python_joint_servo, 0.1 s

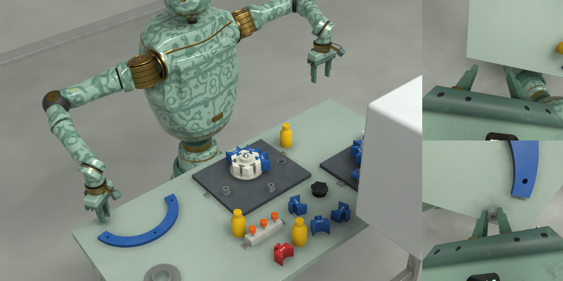R joints 107 118 -123 108 100 -82 -9, 205 -586 11, 0 -1 -100, 46 -89 1, 21. L joints 123 92 -117 127 124 -108 62, 331 409 149, 0 -1 -100, -13 -99 1, 64. Torso joints 351. Base. Camera 1457 -1113 1244, -62 51 -59, 68 73 -8
right.servo_j([1.865, 2.055, -2.146, 1.894, 1.744, -1.435, -0.157])
right.gripper.move(0.021)
left.servo_j([2.140, 1.605, -2.048, 2.215, 2.165, -1.892, 1.088])
left.gripper.move(0.064)
torso.move(0.351)
base.move(0.000, 0.000, 0.000)

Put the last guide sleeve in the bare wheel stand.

right.servo_j([1.830, 2.059, -2.029, 2.009, 1.810, -1.562, -0.021])
right.gripper.move(0.000)
left.servo_j([2.136, 1.604, -2.052, 2.213, 2.158, -1.883, 1.082])
torso.move(0.353)
